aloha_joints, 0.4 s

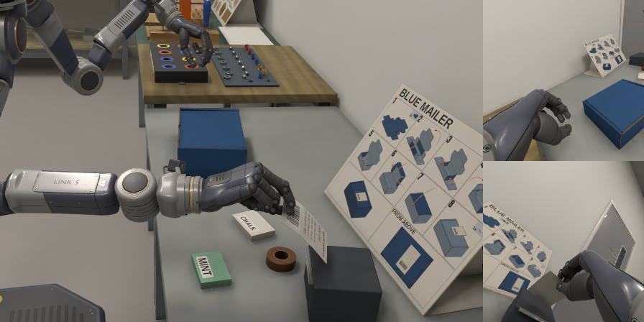R joints 100 43 -81 88 -24 3 66, 544 -537 173, 82 -23 -53, 51 -14 85, 0, tips 16 42 124, 23 54 125, 6 51 125, -10 43 56, -22 42 51. L joints 30 37 -4 91 55 -96 -19, 539 242 171, 7 -48 -87, -91 33 -25, 9, tips 15 -35 124, 24 -59 125, 6 -59 125, -10 -40 66, -21 -39 59. Torso joints 552. Base. Camera 255 -1266 649, 25 86 -45, 97 -24 7
[0.529, 0.644, -0.064, 1.580, 0.957, -1.669, -0.328, 0.09, 0.015, -0.035, 0.124, 0.024, -0.059, 0.125, 0.006, -0.059, 0.125, -0.010, -0.040, 0.066, -0.021, -0.039, 0.059, 1.752, 0.751, -1.420, 1.529, -0.412, 0.049, 1.157, 0.00, 0.016, 0.042, 0.124, 0.023, 0.054, 0.125, 0.006, 0.051, 0.125, -0.010, 0.043, 0.056, -0.022, 0.042, 0.051, 0.552, 0.000, 0.000, 0.000]

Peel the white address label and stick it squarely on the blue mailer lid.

[0.521, 0.654, -0.073, 1.568, 0.958, -1.669, -0.350, 0.09, 0.015, -0.035, 0.124, 0.024, -0.059, 0.125, 0.006, -0.059, 0.125, -0.010, -0.040, 0.066, -0.021, -0.039, 0.059, 1.774, 0.911, -1.676, 1.858, -0.287, -0.357, 1.184, 0.00, 0.015, 0.058, 0.117, 0.022, 0.047, 0.122, 0.006, 0.041, 0.119, -0.011, 0.043, 0.056, -0.021, 0.041, 0.051, 0.552, 0.000, 0.000, 0.000]
